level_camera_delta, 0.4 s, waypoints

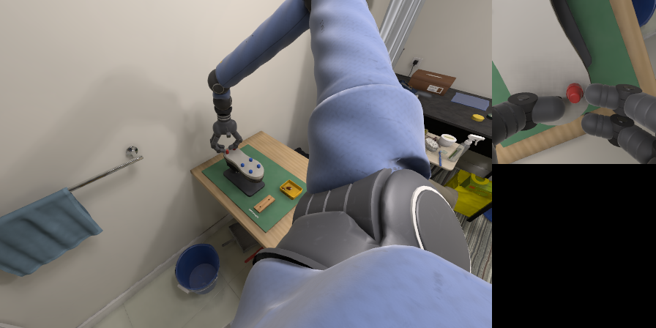R -97 673 794, 0 100 0, -97 0 -23, 16, tips 0 -20 158, 15 19 161, -15 18 160. Base. Head -50 44. Camera 848, 0 70 72, 100 0 0

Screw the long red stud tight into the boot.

R495500497500415500500t500500501i500500500m500500500 B501500500
